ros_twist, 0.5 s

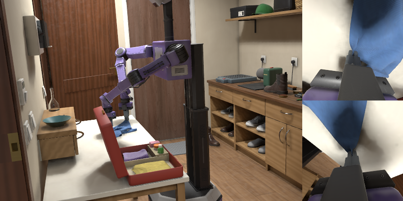R 352 -179 37, 0 0 -100, 89 -46 0, 3. L 491 -39 14, -4 4 -100, -67 74 5, 4. Base. Camera 677 2078 619, -22 -96 -20, -97 24 -7

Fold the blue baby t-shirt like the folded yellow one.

right_twist: {linear: {x: 0.004, y: 0.010, z: 0.044}, angular: {x: 0.00, y: 0.00, z: -0.38}}
right_gripper: {position: 0.002}
left_twist: {linear: {x: -0.002, y: 0.013, z: 0.073}, angular: {x: -0.04, y: -0.05, z: 0.11}}
left_gripper: {position: 0.003}
cmd_vel: {linear: {x: 0.000, y: 0.000}, angular: {z: 0.000}}
